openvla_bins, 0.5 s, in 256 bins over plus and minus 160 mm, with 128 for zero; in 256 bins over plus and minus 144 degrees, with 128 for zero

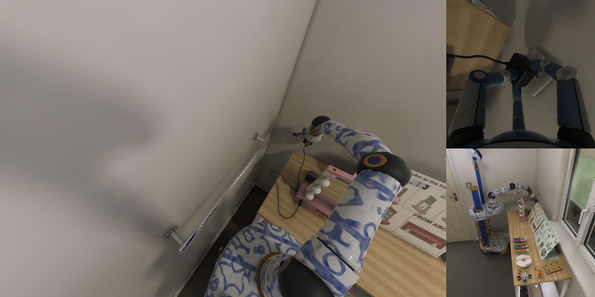R 517 -57 889, 33 20 92, 49 -87 1, 33, tips 0 -13 139, 29 9 145, -28 7 145. Base. Head 22 50. Camera 812, 0 -64 -77

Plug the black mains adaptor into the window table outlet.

134 122 133 128 128 128 31 128 128 128 128 128 128 128 128 128 128 128 128 128 128
